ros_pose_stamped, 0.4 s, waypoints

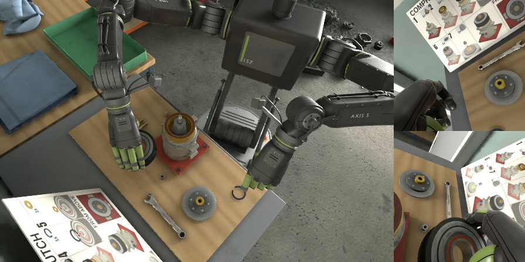R 553 -255 136, -5 -2 -100, 80 60 -5, 96, tips 18 -7 123, 21 113 119, 4 114 119, -12 112 119, -28 109 99. L 523 80 164, 0 0 -100, -97 26 0, 34, tips 16 -13 110, 15 -80 111, 6 -43 75, -10 -40 66, -22 -39 59. Camera 811 -13 799, -49 -13 -86, -37 93 7
right_pose: {position: {x: 0.5526, y: -0.2553, z: 0.1360}, orientation: {x: -0.446, y: -0.895, z: 0.020, w: 0.020}}
right_gripper: {position: 0.0960}
right_thumb: {thumb_x: 0.0175, thumb_y: -0.0075, thumb_z: 0.1234}
right_index: {index_x: 0.0215, index_y: 0.1133, index_z: 0.1187}
right_middle: {middle_x: 0.0042, middle_y: 0.1137, middle_z: 0.1195}
right_ring: {ring_x: -0.0122, ring_y: 0.1124, ring_z: 0.1190}
right_little: {little_x: -0.0284, little_y: 0.1091, little_z: 0.0988}
left_pose: {position: {x: 0.5231, y: 0.0799, z: 0.1637}, orientation: {x: -0.609, y: 0.793, z: -0.002, w: 0.001}}
left_gripper: {position: 0.0339}
left_thumb: {thumb_x: 0.0156, thumb_y: -0.0130, thumb_z: 0.1104}
left_index: {index_x: 0.0153, index_y: -0.0804, index_z: 0.1110}
left_middle: {middle_x: 0.0062, middle_y: -0.0434, middle_z: 0.0746}
left_ring: {ring_x: -0.0101, ring_y: -0.0401, ring_z: 0.0658}
left_little: {little_x: -0.0218, little_y: -0.0389, little_z: 0.0594}

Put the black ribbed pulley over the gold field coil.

right_pose: {position: {x: 0.5316, y: -0.2447, z: 0.2316}, orientation: {x: -0.463, y: -0.886, z: 0.019, w: 0.022}}
right_gripper: {position: 0.0909}
right_thumb: {thumb_x: 0.0175, thumb_y: 0.0414, thumb_z: 0.1212}
right_index: {index_x: 0.0202, index_y: 0.0796, index_z: 0.1249}
right_middle: {middle_x: 0.0051, middle_y: 0.0984, middle_z: 0.1215}
right_ring: {ring_x: -0.0122, ring_y: 0.1122, ring_z: 0.1191}
right_little: {little_x: -0.0284, little_y: 0.1098, little_z: 0.0982}
left_pose: {position: {x: 0.5236, y: 0.0801, z: 0.1635}, orientation: {x: -0.609, y: 0.793, z: -0.002, w: 0.001}}
left_gripper: {position: 0.0338}
left_thumb: {thumb_x: 0.0155, thumb_y: -0.0128, thumb_z: 0.1104}
left_index: {index_x: 0.0152, index_y: -0.0805, index_z: 0.1109}
left_middle: {middle_x: 0.0062, middle_y: -0.0434, middle_z: 0.0747}
left_ring: {ring_x: -0.0101, ring_y: -0.0401, ring_z: 0.0659}
left_little: {little_x: -0.0215, little_y: -0.0390, little_z: 0.0595}
